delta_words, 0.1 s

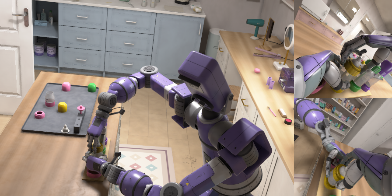R -126 1051 1507, 0 100 0, -40 0 -92, 57, tips 15 10 124, 23 82 125, 6 83 125, -10 40 66. L -126 1098 1502, 1 31 95, 100 0 -1, 49, tips 15 -15 124, 24 -79 125, 6 -79 125, -10 -43 56. Base. Camera 1155, 5 46 89, 99 -10 0

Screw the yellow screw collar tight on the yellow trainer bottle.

R right 0 cw 1 close 6t500504500i500496500m500496500r500500500 L right 0 tipaway 0 close 15t503464490i498518497m500517496r500500500 B500500500
